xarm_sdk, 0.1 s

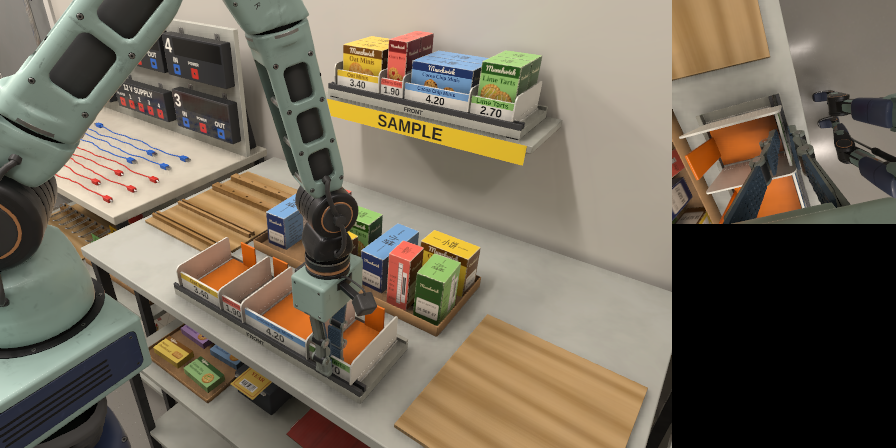R 336 -197 60, 1 0 -100, -100 -1 -1, 18. Base. Camera -111 -559 665, 67 52 -52, 61 -79 -1
arm.set_servo_cartesian([336.3, -197.3, 60.3, -179.6, 0.0, -89.2])
arm.set_gripper_position(111)
base.move(0.0, 0.0, 0.0)

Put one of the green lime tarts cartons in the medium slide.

arm.set_servo_cartesian([336.3, -197.3, 70.8, -179.5, 0.0, -89.1])
base.move(0.0, 0.2, 0.0)
